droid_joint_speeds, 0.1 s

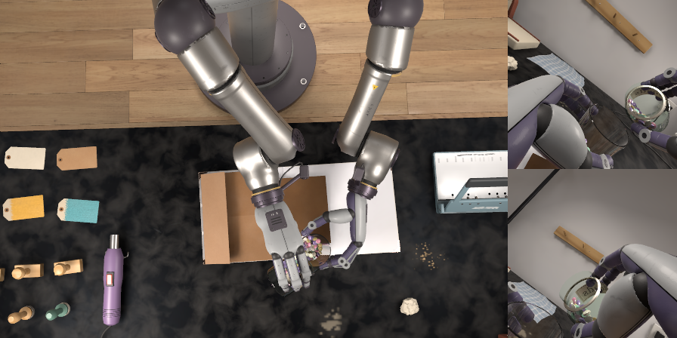R joints -12 56 82 19 -48 -33, 793 -149 173, 77 -2 -63, 63 -1 78, 57, tips 18 13 137, 26 86 138, 5 88 138, -15 85 134. L joints -12 74 70 -40 -35 89, 768 -89 101, 18 -95 -26, -98 -19 -1, 61, tips 17 -14 137, 26 -92 138, 5 -91 138, -15 -87 134. Camera 668 -194 1076, -11 3 -99, 30 95 -1

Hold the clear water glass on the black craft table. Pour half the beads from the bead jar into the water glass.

[0.13, -0.08, -0.12, 0.02, 0.44, 0.54, 0.60, 0.000, 0.000, 0.000, 0.000, 0.000, 0.000, 0.000, 0.000, 0.000, 0.000, 0.000, 0.000, 0.00, 0.00, 0.00, 0.00, 0.00, 0.00, 0.55, 0.000, 0.000, 0.000, 0.000, 0.000, 0.000, 0.000, 0.000, 0.000, 0.000, 0.000, 0.000]
